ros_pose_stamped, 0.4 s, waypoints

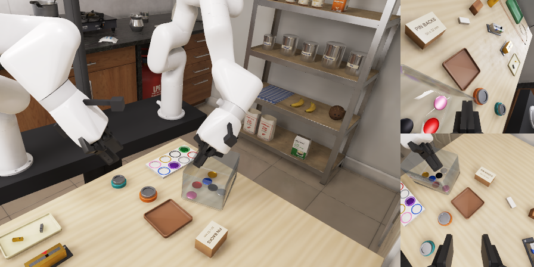R 490 -175 985, 38 45 -81, 77 -64 0, 37. L 557 59 896, 5 -71 -70, -52 -62 59, 0. Camera 1045 -420 1399, -61 59 -52, 66 75 7
right_pose: {position: {x: 0.4902, y: -0.1749, z: 0.9854}, orientation: {x: -0.862, y: -0.402, z: -0.279, w: 0.131}}
right_gripper: {position: 0.0372}
left_pose: {position: {x: 0.5571, y: 0.0592, z: 0.8962}, orientation: {x: 0.890, y: -0.241, z: 0.128, w: 0.365}}
left_gripper: {position: 0.0000}

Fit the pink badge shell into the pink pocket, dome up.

right_pose: {position: {x: 0.4905, y: -0.1751, z: 0.9851}, orientation: {x: -0.862, y: -0.402, z: -0.279, w: 0.131}}
left_pose: {position: {x: 0.5584, y: 0.0576, z: 0.8511}, orientation: {x: 0.890, y: -0.241, z: 0.128, w: 0.366}}
left_gripper: {position: 0.0002}
